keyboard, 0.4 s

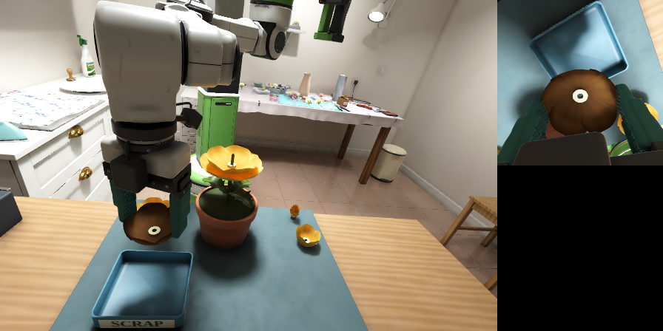R -106 250 268, 0 100 1, -97 0 24, 73. Camera 410, 7 47 88, 99 -14 0

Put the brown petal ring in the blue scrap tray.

> a10 f63 s13 x3
